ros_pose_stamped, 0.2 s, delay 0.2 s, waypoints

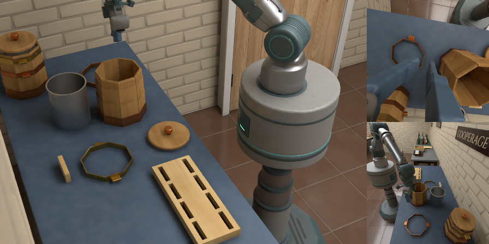R 574 -414 232, 0 0 -100, -14 99 0, 20. Base. Camera 594 1375 1247, -12 -77 -63, -99 16 -1
pose: {position: {x: 0.5735, y: -0.4145, z: 0.2325}, orientation: {x: 0.071, y: -0.997, z: -0.002, w: 0.000}}
gripper: {position: 0.0203}
base: {forward: 0.0000, left: 0.0000, turn_left: 0.000}

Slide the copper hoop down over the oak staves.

pose: {position: {x: 0.5733, y: -0.4424, z: 0.2076}, orientation: {x: 0.355, y: -0.935, z: -0.001, w: 0.001}}
